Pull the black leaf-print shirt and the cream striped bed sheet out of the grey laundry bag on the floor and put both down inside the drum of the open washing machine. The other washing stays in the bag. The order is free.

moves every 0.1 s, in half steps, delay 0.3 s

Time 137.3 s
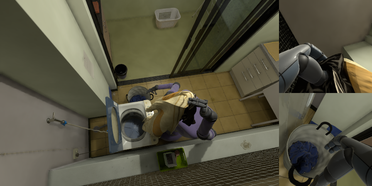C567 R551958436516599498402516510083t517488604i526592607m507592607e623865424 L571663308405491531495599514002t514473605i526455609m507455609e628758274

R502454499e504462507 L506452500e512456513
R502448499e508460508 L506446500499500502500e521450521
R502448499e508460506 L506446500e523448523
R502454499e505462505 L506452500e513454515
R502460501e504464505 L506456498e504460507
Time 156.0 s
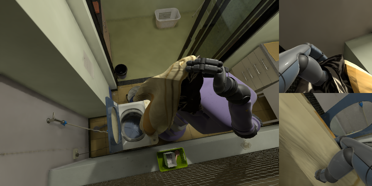C567 R553843335530525408405500469039t517512606i526566607m507566607e613784398 L541582309405512528516598510002t514473605i526455609m507455609e628656273

Rt500504500i500495500m500495500
Rt500504500i500495500m500495500
Rt500505500i500495500m500495500
Rt500505500i500495500m500495500
Rt499505500i500495500m500495500
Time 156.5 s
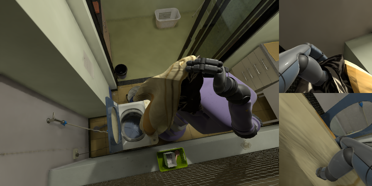C567 R553843335530525408405500469024t517518606i526558607m507558607e612784398 L541582309405512528516598510002t514473605i526455609m507455609e628656273

Rt499505500i500495500m500495500
Rt500505500i500495500m500495500
Rt500505500i500495500m500495500
Rt500505500i500495500m500495500
Rt500506500i500495500m500495500
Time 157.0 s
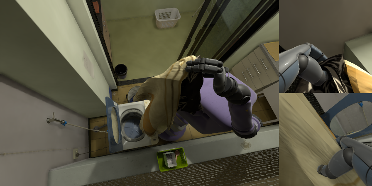C567 R553843335530525408405500469012t517524606i526552607m507552607e612784398 L541582309405512528516598510002t514473605i526455609m507455609e628656273

Rt500506500i500495500m500495500
Rt500506500i500495500m500495500
Rt500503499i500498499m500498499
Rt501517494i500490495m500493497
Rt503530487i500481489m500488494
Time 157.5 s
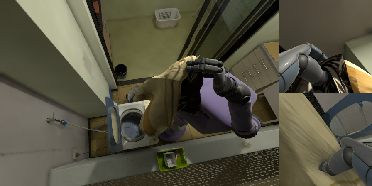C567 R553843335530525408405500469000t517530606i526545607m507545607e613784398 L541582309405512528516598510002t514474605i526455609m507455609e628656273

Rt505537480i500476484m500485492
hold
hold
hold
hold
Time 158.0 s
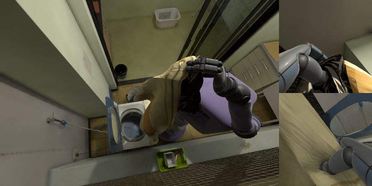C567 R553843335530525408405500469000t516531606i526544607m507544607e612784398 L541583309405513528516598510002t514474605i526455609m507455609e628656273

hold
hold
hold
hold
hold
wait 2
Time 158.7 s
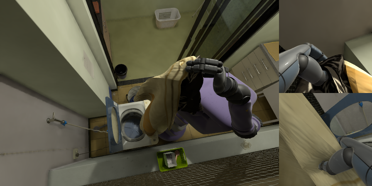C567 R553843335530525408405500469000t516531606i526544607m507544607e613784398 L541582309405513528516598510002t514474605i526455609m507455609e628656273

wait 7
R491488505499492504500
R477478508500484506500
R465468510498480507500e448498536
R460458511498480509500
R455448511497480511500
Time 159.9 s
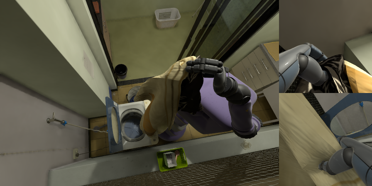C567 R552841335533526409406498465000t516531606i526544607m507544607e609784400 L541582309405512528516598510002t514474605i526455609m507455609e628656273

R455442509496482514500
R454434507492486517500
R454428505490488517500
R451424503490492517500
R449418504489494520500
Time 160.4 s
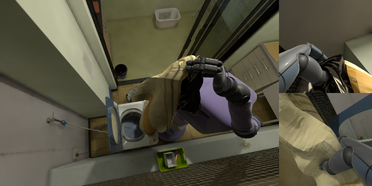C567 R541831338545527415414490451000t516531606i526544607m507544607e598783407 L541582309405512528516598510002t514473605i526456609m507455609e628656273

R452412505488496522500
R453410503486498523500
R454406500486500523500e468494505
R457404502486502523500e468494505
R455398502484504523500e470496498
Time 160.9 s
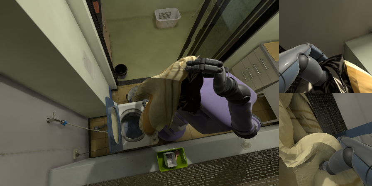C567 R526809339546528416422468446000t516531606i526544607m507544607e587782410 L541582309405512528516598511002t514473605i526456609m507455609e629656273

R457398502482506524500e471498492
R459396501482506526500
R463396500482506526500
R465394502480508524500
R466394503480510524500
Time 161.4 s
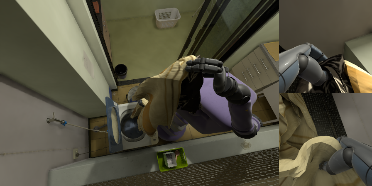C567 R513783339538524411430445455000t516531606i526544607m507544607e580780410 L541582309405512528516598511002t514473605i526456609m507455609e629656273

R468392503482512526500
R471394502482512526500e462494482
R473392501480512524500
R473392501480512524500
R475390501482514526500
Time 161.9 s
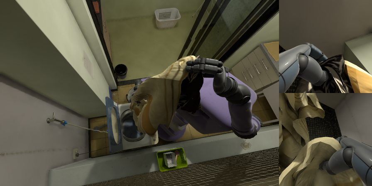C567 R503758340527518405441425469000t516531606i526544607m507544607e573780406 L541582309405512528516598511002t514473605i526456609m507455609e629656273

R477390500482514526500
R482390501482514524500e451484474
R482388501482516524500
R483388499484516523500 L509496502500500500500
R485390498484516523500
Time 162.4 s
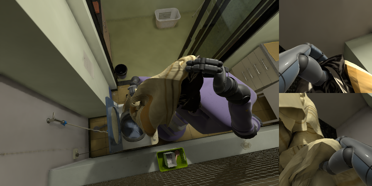C567 R494730340513506401458410489000t516531606i526544607m507544607e562778399 L541582309405512528516598511002t514473605i526456609m507456609e629656272

R488390495484518523500
R488388495486518523500
R490386494488518524500e442454473
R490388494488518522500e443450475
R492388492488520522500e446446472
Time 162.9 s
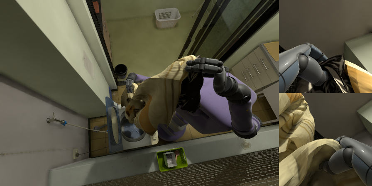C567 R488701339498492400479403508000t516531606i526544607m507544607e548772390 L541582309405513528516598510002t514473605i526456609m507456609e629655273

R493390490489520522500
R495386489491520521500
R497388488491520519500
R499386488493522519500
R498388486495522518500
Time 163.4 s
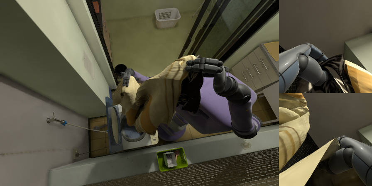C567 R484671337484481403503402519000t516531606i526544607m507544607e534758383 L541582309405513528516598510002t514473605i526456609m507456609e629655273

R498386486494524516500e462418484
R502386485496524516500e467414486
R504386486498524515500
R504386484500524515500
R505386482502524514500
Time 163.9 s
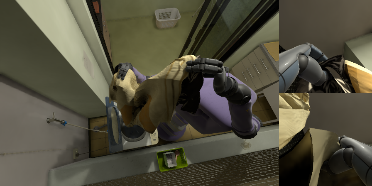C567 R481641333470472409523405522000t516531606i526544607m507544607e522738377 L541582309405513528516598510002t514473605i526456609m507456609e629655273

R508384483501526512500
R510386485503526510500
R510390485505526509500
R513392486507526509500
R515396485508526506500
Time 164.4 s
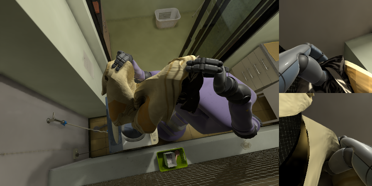C567 R479609329452468419540409512000t517531606i526544607m507544607e517707372 L541582309405513528516598511002t514473605i526456609m507456609e629655273

R515402485509526504500
R517410487511526501500
R518418489510524499500
R518428491510522497500
R517442493511520495500
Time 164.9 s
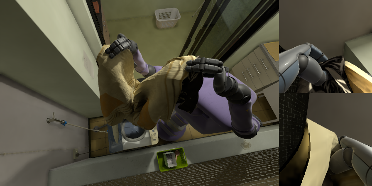C567 R479583325435471430546411494000t517531606i526544607m507544607e524679369 L541582309405513528516598510002t514473605i526456609m507456609e629655273

R515454496511518495500
R513468496509514493500
R512480497509510493500
hold
hold
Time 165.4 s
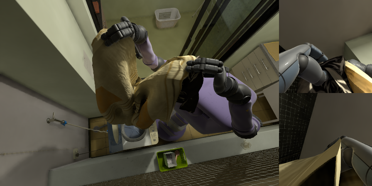C567 R481569323423480440540411478000t517531606i526544607m507544607e533663368 L541582309405513528516598510002t514473605i526456609m507456609e629655273

hold
hold
R509496502
hold
hold
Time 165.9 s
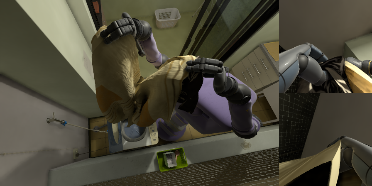C567 R481567323420485442536411473000t517531606i526544607m507544607e537658368 L541582309405513528516598510002t514473605i526456609m507456609e629655273

hold
hold
hold
hold
hold
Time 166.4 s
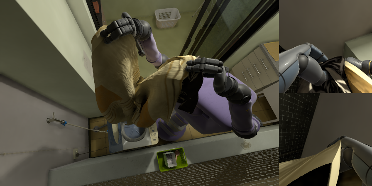C567 R481567323420485442536411473000t517531606i526544607m507544607e537658368 L541582309405513528516598510002t514473605i526456609m507456609e629655273

hold
hold
hold
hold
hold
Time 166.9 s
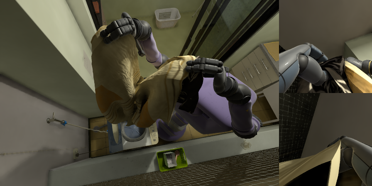C567 R481567323420485442536411473000t517531606i526544607m507544607e537658368 L541582309405513528516598510002t514473605i526456609m507456609e629655273

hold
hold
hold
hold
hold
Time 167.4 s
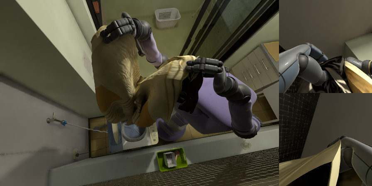C567 R481567323420485442536411473000t517531606i526544607m507544607e537658368 L541582309405513528516598510002t514473605i526456609m507456609e629655273

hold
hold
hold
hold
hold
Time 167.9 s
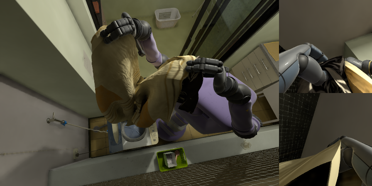C567 R481567323420485442536411473000t517531606i526544607m507544607e537658368 L541582309405513528516598510002t514473605i526456609m507456609e629655273

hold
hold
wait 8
R501508502502502499500 L506500500e503496497
R491522505506502498500 L504502499e505496496
R487534504510500497500 L498508501500500500500e501498498
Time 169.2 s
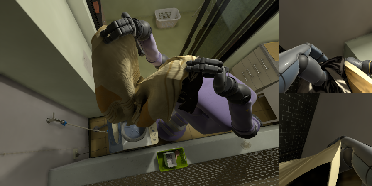C567 R481567323420485442536411473000t517531606i526544607m507544607e537658368 L541582309405513528516598510002t514473605i526456609m507456609e629655273

R488540503512498497500 L494512500501500498500e498502501
R490548503515498496500 L489518499501500496500e498502499
R495554504519498495500 L485524498501500496500e498502499
R500560500521496494500 L481528499499500496500e498504499
R504564499521496494500 L479534500498502494500e496506499
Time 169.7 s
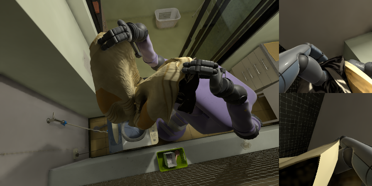C567 R476577324419493441533412465000t517531606i526544607m507544607e531665371 L538586309405515528518598511002t514473605i526456609m507456609e629655272

R504570501523496493500 L475540499500502494500e496506499
R506576500524498491500e478540533 L470546498500502492500e496506499
R506580500526498490500 L470550498500502492500e494506500
R506586500528498490500 L468554499500500492500e492508502
R508590498528498488500 L468558499500500492500e490508503
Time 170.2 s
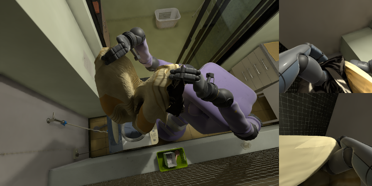C567 R475595324421509439529418450000t517531606i526544607m507544607e525674376 L530595308406520528523597510002t514473605i526456609m507456609e629656271

R508594498527498486500 L466562497499502490500e488510503
R508596498527500486500 L467564495501502489500e486514502
R506598498527500486500 L468566497501502489500e482522501
R506600498529500486500 L468570497499502490500e477530498
R506600500529500484500 L470572496499500490500e474532497
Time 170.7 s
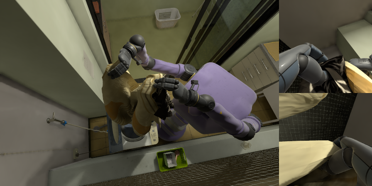C567 R475621324424532444521430431000t517531606i526544607m507544607e520687385 L519612308409528530532594509002t514474605i526456609m507456609e627657271

R508600498527502484500 L474572495499500490500
R506600498525502485500 L476568496501502489500
R506596498525502485500 L480564495502502491500
R506594498525502485500 L482562497500502492500
R505592496522502483500 L484560496500502492500
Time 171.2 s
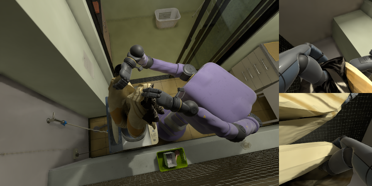C567 R475650324429555456511447416000t517531606i526544607m507544607e519697394 L509632307412537531542591509002t514474606i526456609m507456609e622664269

R505588496518502484500 L486554496500500492500
R505582496517502487500 L491552496500500492500
R505574496517502487500 L493546498500500494500
R505566495515502487500 L495538497501500496500
R504558493512500490500e502510506 L498532499501500496500
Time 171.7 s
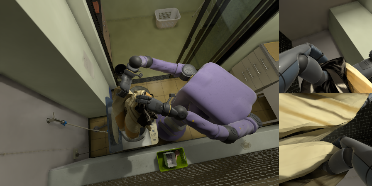C567 R475676324438572470503464407000t517531606i526544607m507544607e520706401 L502649306416544532549587508002t514474606i526456608m507456609e617672268

R504546491509500493500e499508504 L501526498499502496500
R506534492507502494500e502508499 L504520499
R507520494 L506510498499500498500
R505506496501500498500 L508506500
hold
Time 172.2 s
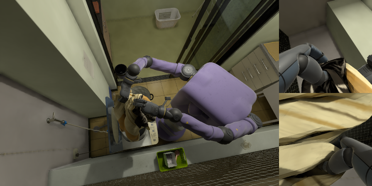C567 R475695322445581479499475403000t517531606i526544607m507544607e521710404 L499660305419548532553584507002t514474606i526457608m507457608e615678267

hold
hold
hold
hold
R508492500
